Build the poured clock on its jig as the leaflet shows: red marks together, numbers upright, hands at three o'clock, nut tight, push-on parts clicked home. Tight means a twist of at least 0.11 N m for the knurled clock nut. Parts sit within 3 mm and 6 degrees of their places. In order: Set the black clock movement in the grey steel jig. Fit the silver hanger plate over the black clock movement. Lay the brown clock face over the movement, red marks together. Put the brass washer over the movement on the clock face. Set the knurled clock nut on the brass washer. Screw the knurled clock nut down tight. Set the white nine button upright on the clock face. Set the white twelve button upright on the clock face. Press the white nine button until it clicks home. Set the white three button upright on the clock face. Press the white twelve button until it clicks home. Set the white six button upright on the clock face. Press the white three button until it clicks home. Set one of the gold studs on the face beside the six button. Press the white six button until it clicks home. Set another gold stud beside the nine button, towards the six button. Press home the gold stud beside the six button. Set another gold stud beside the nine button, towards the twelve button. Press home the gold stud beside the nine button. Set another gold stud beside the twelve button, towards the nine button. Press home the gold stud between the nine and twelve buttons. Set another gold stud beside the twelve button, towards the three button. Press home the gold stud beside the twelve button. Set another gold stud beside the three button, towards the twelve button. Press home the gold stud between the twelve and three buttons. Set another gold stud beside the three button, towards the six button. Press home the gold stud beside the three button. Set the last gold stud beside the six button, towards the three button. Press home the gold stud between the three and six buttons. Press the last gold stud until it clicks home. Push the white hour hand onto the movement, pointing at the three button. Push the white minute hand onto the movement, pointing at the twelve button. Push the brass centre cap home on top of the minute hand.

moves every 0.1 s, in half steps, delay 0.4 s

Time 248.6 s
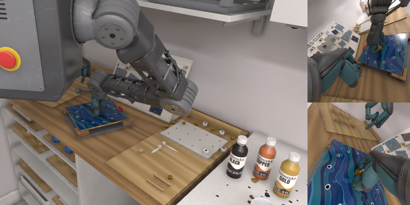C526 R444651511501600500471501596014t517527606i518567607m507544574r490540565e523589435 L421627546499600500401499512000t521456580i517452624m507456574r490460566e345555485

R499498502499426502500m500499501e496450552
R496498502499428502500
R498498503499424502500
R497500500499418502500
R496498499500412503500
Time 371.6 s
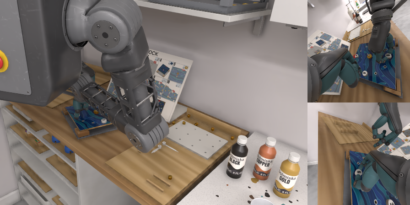C526 R425649500484599499493500600009t518530607i518562608m506545563r490543555e499606411 L428632530500600500405500530000t521456580i517453624m507456574r490460566e336558492

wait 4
Rt499501499i500497499
R500502500t500500499i500499500
Rt500498500i500502500
R500498500t500495501i500504500
R502484501t499492501i499508499m500499503r500499503
R502468501t499494500m500500506r500499505
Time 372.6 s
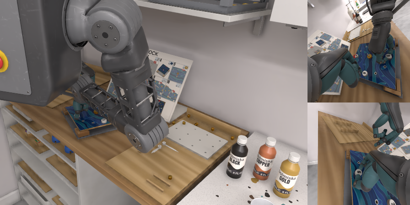C526 R425650500484599499493500600009t518530607i518562608m506545563r490543555e499606410 L428632530500600500405500530000t521456580i517453624m507456574r490460566e336558492

R509450502t499498499m500498507r500498508e514492511
R517436500m500500506
R534436501500502497500m500500505r500499505
R547446500r500500503
R548464499m500500502
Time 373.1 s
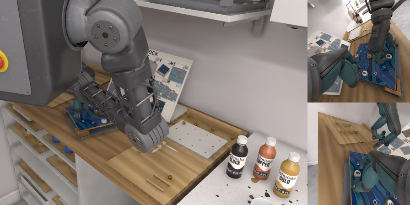C526 R425647500484599499493500600019t517523607i517569607m506544566r490542558e499606411 L428632530500600500405500530000t521456580i517453624m507456574r490460566e336558492

R542480501501502498500m500500501
R523494500m500500501
hold
R500500500
hold
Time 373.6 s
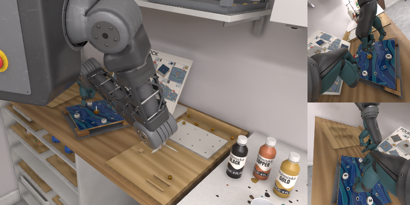C526 R434633500485599499494500600020t517523606i517571607m506544573r490540566e506603412 L428632530500600500405500530000t521456580i517453624m507456574r490460566e336558492

Ri500500501
Rt501498504i499503506
Rt501489514i498514515
Rt501477517i498527516
Rt498471512i499529509
Rt500475504
Rt498486500i501508499
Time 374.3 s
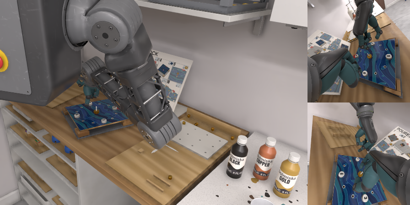C526 R437632500486599500495499600020t517523607i517572609m506544574r490540566e508603411 L428632530500600500405500530000t521456580i517453624m507456574r490460566e336558492

Rt499494499
hold
hold
R501486498t499510501i499495501
R507474498t499516501i499489501 L500500497
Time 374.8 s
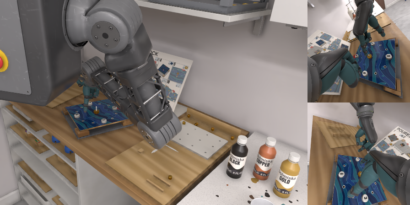C526 R437632500486599500495499600070t517489624i515605624m506544574r490540566e508603411 L428632530500600500405500530000t521456580i517453624m507456574r490460566e336558492

R530470493498502499500t500515501i500488501 L496496485499498494500
R560478487498504499500t500512500i500487500 L494494468497496490500e464500488
R586484479500504497500t500513500i500487500 L489496444495496484500e445506476
R602490477501504496500t500514500i500487500 L488500426492494477500e434514465
R610494477501506496500t500513500i500487500 L484512408492492471500e423526450
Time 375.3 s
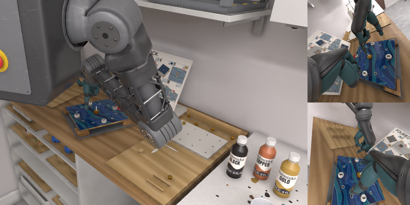C526 R438629499486599500495499600056t515500624i515597625m506544574r490540566e508602411 L428632530500600500405500530000t521456580i517453624m507456574r490460566e336558492

R613498479498506496500t500510500i500487500 L483526402491492468500e426534442
R614500485498506496500t500508500i500488500 L485540414493494472500
R616502489501506496500t500498500i500499500e572440454 L490548437496494479500
R614504491501506496500t501503499i501495499m500500499r500500499 L495546464497496488500
R616506495499506494500t500503500i500496500m500500501r500500501 L498538483
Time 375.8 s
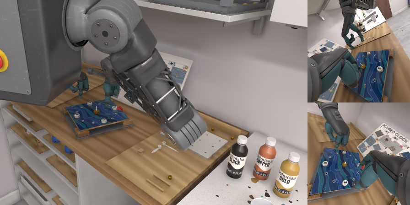C526 R462626494489599500499500600027t515518624i515578625m506544574r490540566e523596402 L426633512519598496405519524000t521456580i517453624m507456574r490460566e322560485

R613508502499506494500t500504500i500496500m500500501 L500522497
R614510505501506496500t499503500i499498500m500500501r500500501
R612512507501506496500t500503500i500498500m500500499r500500499
R614514511499506494500t501507499i501493499m500500497r500500497
R612518517499506494500t500502500i500499500m500500499r500500499
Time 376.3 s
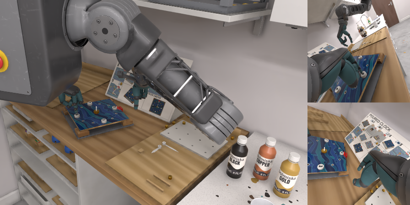C526 R494627492493600500505500600016t515525624i515568625m506543574r490540566e543579388 L424643500531595493407532520000t521456580i517453624m507456574r490460566e314570475

R610522520501506496500t500499500m500500501r500500501
R606528522500506497500i499503501
R601534525498506496500
R585540526499506494500
R564544521
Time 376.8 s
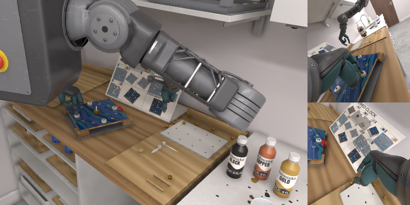C526 R521631494497600500509500600010t516529624i516564625m506543573r490540565e549569385 L424643500531595493407532520000t521456580i517453624m507456574r490460566e314570475

R539542512501504498500
R522536507
R508522503
R502508501
hold
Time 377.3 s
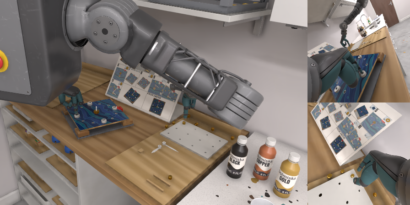C526 R542640499499600500514500599014t515527624i515567626m506543574r490540566e549569388 L424643500531595493407532520000t521456580i517453624m507456574r490460566e314570475

hold
hold
R500500500
hold
hold
R496508505 L499504502
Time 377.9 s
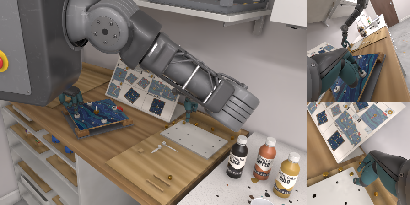C526 R544644500500600500515500599014t515527624i515567626m506543574r490540566e548572389 L424643500531595493407532520000t521456580i517453624m507456574r490460566e314570475

R492516507 L499506502
R488524509
R490524507 L500502500
R491522506
R493518502
R497510500
R500504500
hold
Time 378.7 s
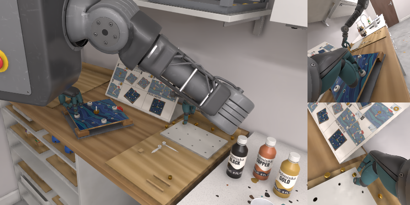C526 R542648502500600500515500599014t515527624i515567626m506543574r490540566e546575391 L424644501531595493407532520000t521456580i517453624m507456574r490460566e314570475

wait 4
R498506499t500505500i501494500
R498508499
R498510496498500499500i501494500
Rt500504500i501492499
Rt500504500i501492499
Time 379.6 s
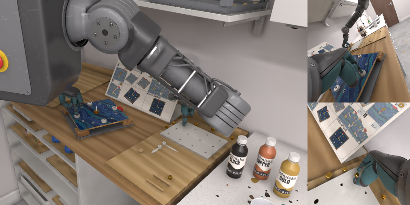C526 R542651502500600500515500599013t515527624i515567626m506543574r490540566e545576391 L424644501531595493407532520000t521456580i517453624m507456574r490460566e314570475

Rt500499500i501491499 L500500497
Ri501493499
Ri501492499
Ri501492499
Rt500502500i500495499
